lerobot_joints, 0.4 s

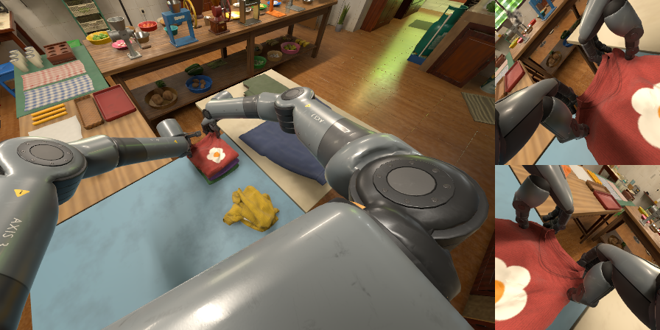R joints 70 33 -88 51 95 -37 -8, 717 -151 68, -12 -9 -99, 79 60 -15, 28, tips 17 23 123, 25 68 125, 6 68 124, -14 68 121. L joints 87 16 -122 61 77 -32 76, 680 -10 63, -15 2 -99, -98 12 15, 33, tips 18 -19 124, 26 -69 124, 6 -68 125, -14 -68 121. Torso joints 706. Base. Camera 113 -32 688, 49 -25 -83, -46 -89 0
{"right_j1.pos": 69.5, "right_j2.pos": 32.5, "right_j3.pos": -87.7, "right_j4.pos": 50.9, "right_j5.pos": 95.5, "right_j6.pos": -37.4, "right_j7.pos": -8.0, "right_grip.pos": 30, "right_thumb_x.pos": 16.5, "right_thumb_y.pos": 22.7, "right_thumb_z.pos": 123.5, "right_index_x.pos": 25.4, "right_index_y.pos": 67.7, "right_index_z.pos": 124.6, "right_middle_x.pos": 5.6, "right_middle_y.pos": 67.6, "right_middle_z.pos": 124.5, "right_ring_x.pos": -14.5, "right_ring_y.pos": 67.9, "right_ring_z.pos": 121.0, "left_j1.pos": 86.8, "left_j2.pos": 15.5, "left_j3.pos": -122.0, "left_j4.pos": 60.6, "left_j5.pos": 76.6, "left_j6.pos": -32.1, "left_j7.pos": 76.3, "left_grip.pos": 34, "left_thumb_x.pos": 17.6, "left_thumb_y.pos": -19.4, "left_thumb_z.pos": 123.9, "left_index_x.pos": 25.6, "left_index_y.pos": -69.4, "left_index_z.pos": 124.0, "left_middle_x.pos": 5.6, "left_middle_y.pos": -67.6, "left_middle_z.pos": 124.6, "left_ring_x.pos": -14.4, "left_ring_y.pos": -67.9, "left_ring_z.pos": 121.2, "t1.pos": 706.2, "forward.pos": 0.0, "left.pos": 0.0, "turn_left.pos": 0.0}

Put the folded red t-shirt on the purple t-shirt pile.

{"right_j1.pos": 69.6, "right_j2.pos": 37.1, "right_j3.pos": -88.6, "right_j4.pos": 57.8, "right_j5.pos": 93.9, "right_j6.pos": -32.5, "right_j7.pos": -4.9, "right_grip.pos": 38, "right_thumb_x.pos": 16.5, "right_thumb_y.pos": 20.5, "right_thumb_z.pos": 123.5, "right_index_x.pos": 26.0, "right_index_y.pos": 72.8, "right_index_z.pos": 124.6, "right_middle_x.pos": 5.6, "right_middle_y.pos": 73.2, "right_middle_z.pos": 124.5, "right_ring_x.pos": -14.6, "right_ring_y.pos": 73.2, "right_ring_z.pos": 121.0, "left_j1.pos": 88.5, "left_j2.pos": 18.2, "left_j3.pos": -124.0, "left_j4.pos": 66.0, "left_j5.pos": 65.4, "left_j6.pos": -30.7, "left_j7.pos": 88.0, "left_grip.pos": 51, "left_thumb_x.pos": 17.1, "left_thumb_y.pos": -14.4, "left_thumb_z.pos": 123.0, "left_index_x.pos": 26.7, "left_index_y.pos": -80.8, "left_index_z.pos": 124.3, "left_middle_x.pos": 5.6, "left_middle_y.pos": -75.6, "left_middle_z.pos": 124.7, "left_ring_x.pos": -14.7, "left_ring_y.pos": -75.7, "left_ring_z.pos": 121.3, "t1.pos": 705.9, "forward.pos": 0.0, "left.pos": 0.0, "turn_left.pos": 0.0}
